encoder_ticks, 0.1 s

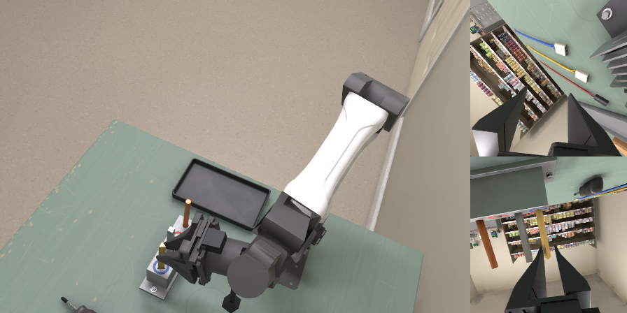R joints 75 -28 151 8 159 38, 265 -113 123, 97 2 -24, -3 100 -2, 22. L joints -40 -43 151 30 43 7, 285 322 115, 83 -26 -50, -12 78 -61, 75. Camera 132 216 845, 11 -62 -78, -93 -34 15
2898,1734,3764,2135,3853,2475,22,1590,1556,3762,2384,2536,2123,75

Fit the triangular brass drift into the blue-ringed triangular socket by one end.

2931,1674,3732,2188,3877,2489,22,1590,1556,3762,2384,2536,2123,75
